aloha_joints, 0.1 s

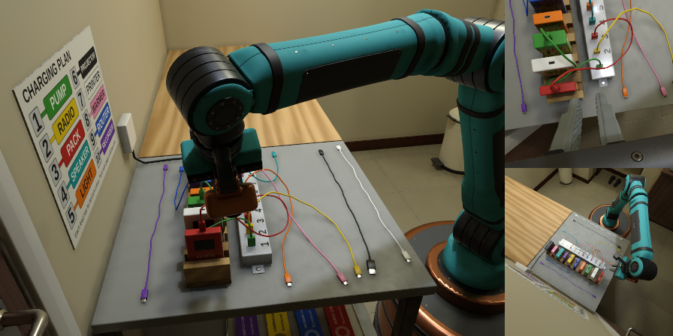R joints -24 20 69 -19 102 -73, 775 239 1025, -6 -38 -92, -99 -6 9, 18. Base. Camera 774 774 1399, -6 -85 -53, -99 10 -4
[-0.419, 0.346, 1.212, -0.339, 1.789, -1.272, 0.16, 0.000, 0.000, 0.000]

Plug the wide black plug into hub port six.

[-0.335, 0.187, 1.431, 0.030, 1.688, -1.430, 0.16, 0.000, 0.000, 0.000]
